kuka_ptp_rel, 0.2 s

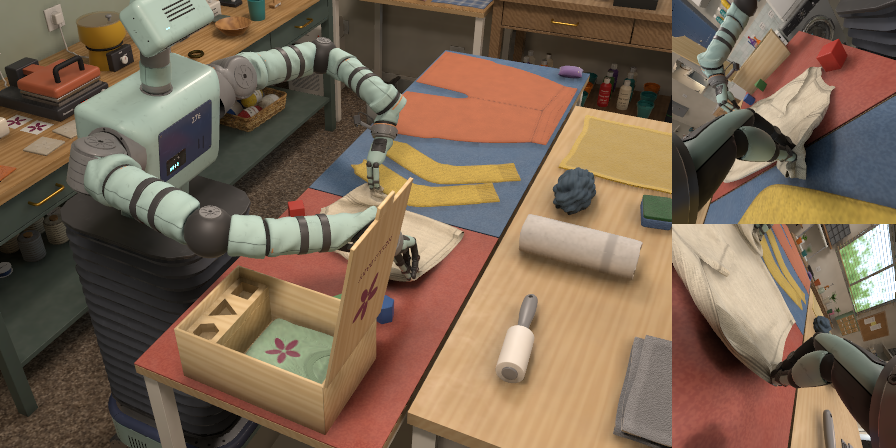R joints 89 32 -76 58 124 -50 -41, 649 2 47, 25 5 -97, 13 99 8, 0, tips 12 36 105, 17 40 105, 5 39 106. L joints 34 83 -31 110 134 -65 -37, 436 283 43, 3 -10 -99, -25 96 -10, 0, tips 12 -35 106, 18 -43 106, 3 -41 106. Torso joints 218. Base. Camera 1076 -1083 1004, -39 71 -58, 89 46 -3

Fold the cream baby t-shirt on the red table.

R: PTP_REL {A1 -1.11, A2 0.13, A3 0.70, A4 -0.94, A5 -1.26, A6 2.16, A7 -1.61}
L: PTP_REL {A1 0.62, A2 -0.77, A3 -0.42, A4 -0.88, A5 -0.22, A6 -0.48, A7 0.03}
L: GRIP(0.4)
